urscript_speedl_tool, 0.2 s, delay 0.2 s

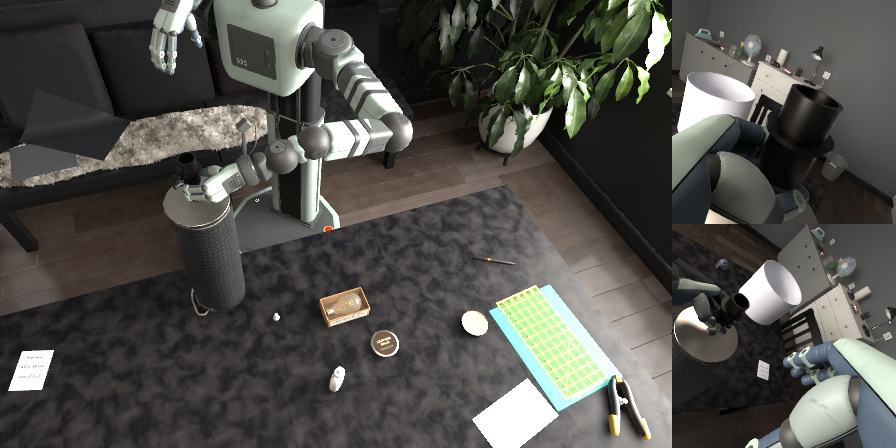R -266 560 807, 0 100 0, -42 0 -91, 81, tips 13 -10 103, 18 89 104, 3 90 105, -11 90 102. L -259 728 624, -91 30 29, 30 0 95, 13, tips 10 -26 101, 20 -53 104, 5 -49 103, -9 -37 49. Camera 1200, 5 81 59, 100 -7 0

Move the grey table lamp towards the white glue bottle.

speedl(in_tool([0.003, -0.002, -0.001, 0.00, 0.00, 0.00]), a=5) # right
rq_move(0) # right
set_thumb([0.000, 0.000, 0.000]) # right
set_index([0.000, 0.000, 0.000]) # right
set_middle([0.000, 0.000, 0.000]) # right
set_ring([0.000, 0.000, 0.000]) # right
speedl(in_tool([-0.049, 0.000, -0.136, 0.01, -0.08, 0.00]), a=5) # left
rq_move(62) # left
set_thumb([0.003, 0.033, 0.003]) # left
set_index([0.000, -0.041, -0.002]) # left
set_middle([0.001, -0.038, 0.002]) # left
set_ring([0.000, 0.000, 0.000]) # left
